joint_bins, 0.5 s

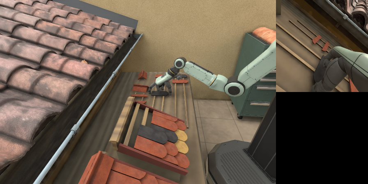R joints 43 23 90 14 -80 -22, 582 -383 830, -1 0 -100, 94 -33 -1, 82, tips 20 -2 149, 27 50 76, 5 149 145, -13 45 71. Torso joints 604. Base. Camera 862 491 1468, -10 -83 -55, -98 18 -10

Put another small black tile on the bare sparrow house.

128 128 128 128 128 128 131 128 137 128 128 128 128 128 122 130 128 128 128 128 128 128 128
